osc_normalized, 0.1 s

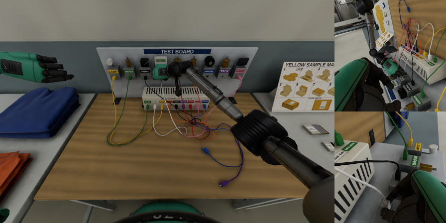R 709 34 206, 79 -3 -61, 1 100 -3, 2, tips 17 35 123, 16 59 125, 7 45 63, -10 43 56, -22 42 51. L 489 358 350, 83 -27 -49, 34 94 6, 12, tips 16 -28 124, 15 -65 126, 6 -43 74, -10 -40 66, -21 -39 59. Base. Head 0 43. Camera 107 0 567, 69 0 -73, 0 -100 0

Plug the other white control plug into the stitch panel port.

[0.005, -0.002, -0.015, 0.000, 0.000, 0.000, 1.00, 0.000, 0.000, 0.000, 0.000, 0.000, 0.000, 0.000, 0.000, 0.000, 0.000, 0.000, 0.000, 0.000, 0.000, 0.000, 0.000, 0.000, 0.000, 0.000, 0.000, 0.000, 0.76, 0.000, 0.000, 0.000, 0.000, 0.000, 0.000, 0.000, 0.000, 0.000, 0.000, 0.000, 0.000, 0.000, 0.000, 0.000, 0.000, 0.000, 0.000, 0.000, 0.000]
